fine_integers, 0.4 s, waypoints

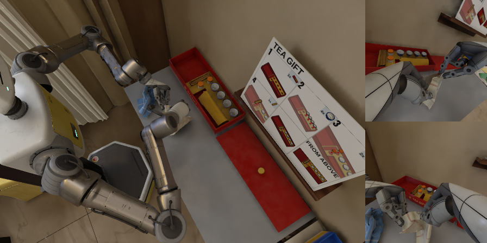R 542 -107 224, -8 45 -89, 98 18 0, 0, tips 17 43 134, 19 58 135, 7 49 68, -11 46 60. L 514 -48 182, -29 -75 -59, -95 16 26, 0, tips 17 -42 135, 19 -57 136, 7 -48 67, -11 -46 60. Base. Camera 402 -562 1169, 14 37 -92, 88 -48 -6
54239,-10714,22373,-17607,-21112,-4235,0,1734,4310,13387,1889,5845,13522,698,4877,6771,-1080,4634,6036,51448,-4844,18199,15643,-16142,4837,0,1702,-4186,13506,1879,-5660,13606,672,-4831,6728,-1101,-4628,5994,0,0,0

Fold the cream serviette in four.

53513,-11284,22418,-17370,-20797,-4545,20,1878,5860,12812,2068,4301,12889,691,4893,6815,-1078,4637,6029,51748,-3351,22075,15927,-18759,3795,0,1951,-6488,12627,2177,-3386,12629,672,-4833,6719,-1099,-4632,5986,0,0,1
